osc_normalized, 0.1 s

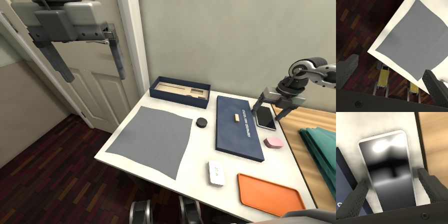R 409 -473 16, -1 0 -100, -48 -88 1, 86. L 381 134 254, 0 0 -100, 0 -100 0, 110. Base. Head -6 46. Camera 120 -9 381, 69 -7 -72, -11 -99 0

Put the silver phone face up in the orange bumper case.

[0.000, 0.000, 0.000, 0.000, 0.000, 0.000, -0.08, 0.000, 0.000, 0.000, 0.000, 0.000, 0.000, -1.00, 0.000, 0.000, 0.000, 0.000, 0.000]
